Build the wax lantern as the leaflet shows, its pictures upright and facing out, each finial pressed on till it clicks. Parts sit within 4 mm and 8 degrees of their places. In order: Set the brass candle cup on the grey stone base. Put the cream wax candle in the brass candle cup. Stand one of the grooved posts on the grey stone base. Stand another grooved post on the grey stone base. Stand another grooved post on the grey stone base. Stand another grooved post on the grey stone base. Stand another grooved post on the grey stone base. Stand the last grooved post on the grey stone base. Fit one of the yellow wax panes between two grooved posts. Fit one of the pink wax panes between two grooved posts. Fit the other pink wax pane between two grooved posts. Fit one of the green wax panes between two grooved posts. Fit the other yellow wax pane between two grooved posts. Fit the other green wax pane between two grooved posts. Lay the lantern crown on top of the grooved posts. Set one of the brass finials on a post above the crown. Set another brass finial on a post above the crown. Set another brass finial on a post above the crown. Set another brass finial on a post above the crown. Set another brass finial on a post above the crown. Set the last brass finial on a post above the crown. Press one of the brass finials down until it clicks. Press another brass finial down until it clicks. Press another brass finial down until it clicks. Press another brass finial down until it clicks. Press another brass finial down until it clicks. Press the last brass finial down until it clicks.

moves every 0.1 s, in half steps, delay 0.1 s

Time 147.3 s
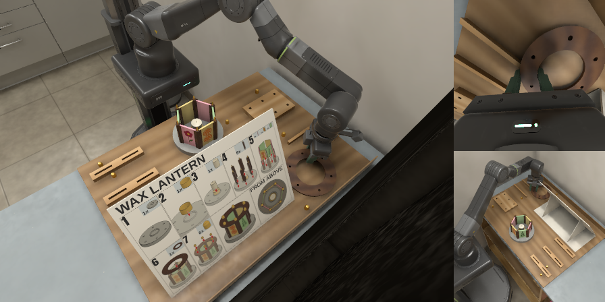C556 R568684370498599510487510401035e511583424

R486422518500502500500
R471408534
R445420561498504500500
R421444579496506500500
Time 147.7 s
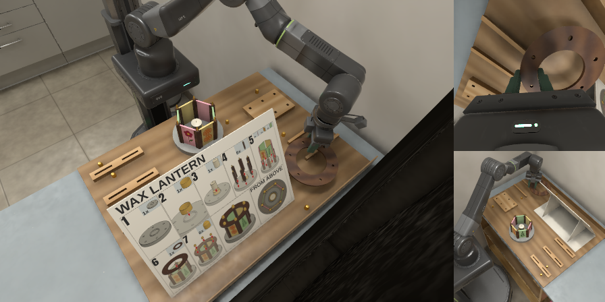C556 R564668376499599510485510402035e503567431

R401458579496506500500
R389464568496506500500
R379466552496506500500
R375466544496506502500
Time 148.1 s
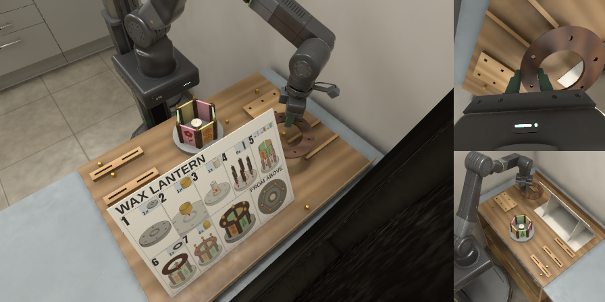C556 R546660390499600507481507402035e490552441

R373466538496506502500
R372464534494506500500
R370464530494506500500
R370466528496506500500
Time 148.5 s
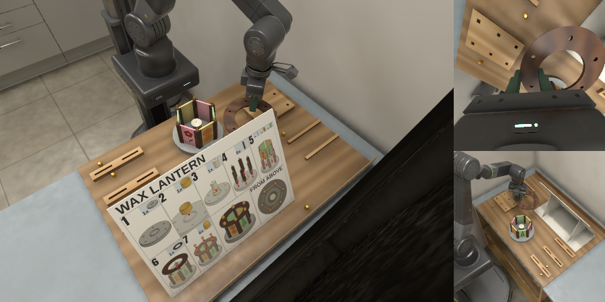C556 R519653399500600503477503403035e470537451

R370466528496506500500
R374470528496506502500
R396500524496504502500
R426532515498504500500
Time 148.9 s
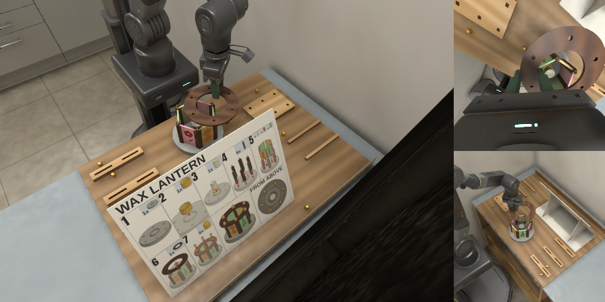C556 R492646405501600500472500404035e449530463

R462540507
R488530500
R500516500
hold
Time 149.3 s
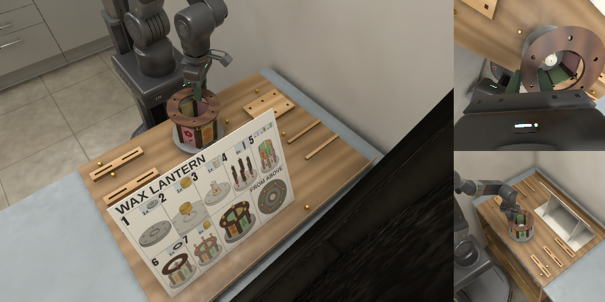C556 R482653407501600499471500404035e447529463

hold
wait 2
R500500500
R502500500
R502500500
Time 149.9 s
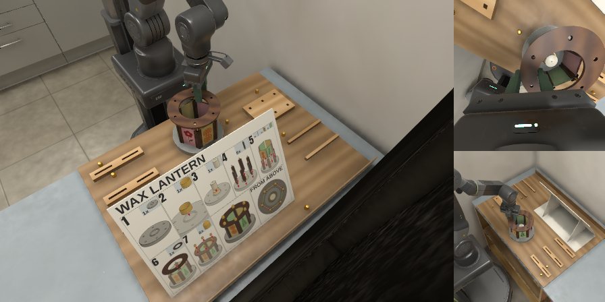C556 R482654407501600499471499404035e447529463

hold
R500500500
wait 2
R498504500498496500500
R498510500498494500500
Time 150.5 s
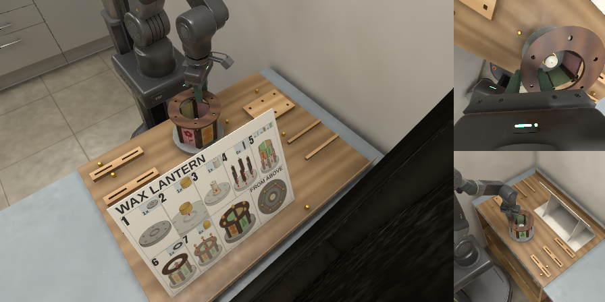C556 R482654407501600499471500404035e448529463

R500512502
R500514502
R500514500
R498514500
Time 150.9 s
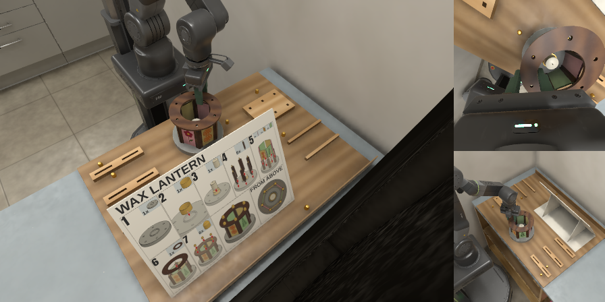C556 R482657407501600499473499404035e449530461

R498514500
R500512502
R500506502
hold
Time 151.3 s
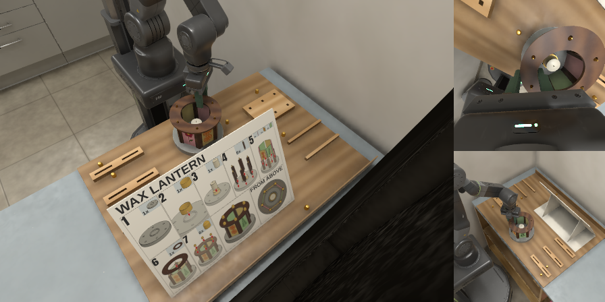C556 R482660407501600499473499404035e451531459

R498500500500500500500
hold
R500500500500500500513
hold
hold
